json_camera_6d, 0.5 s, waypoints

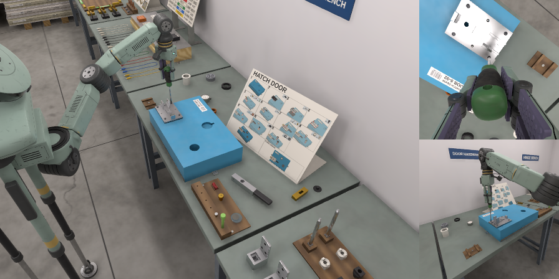R -193 -303 1504, 1 74 67, -87 -33 37, 31. Base. Camera 1042, 0 -74 -67
{"arm": {"position": [-0.193, -0.303, 1.504], "rotation": [-0.497, 0.583, -0.643, -0.868, -0.329, 0.373], "gripper": 0.031}, "base": [0.000, 0.000, 0.000]}

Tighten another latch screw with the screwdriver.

{"arm": {"position": [-0.193, -0.308, 1.498], "rotation": [0.339, 0.631, -0.697, -0.941, 0.229, -0.250], "gripper": 0.001}, "base": [0.000, 0.000, 0.000]}
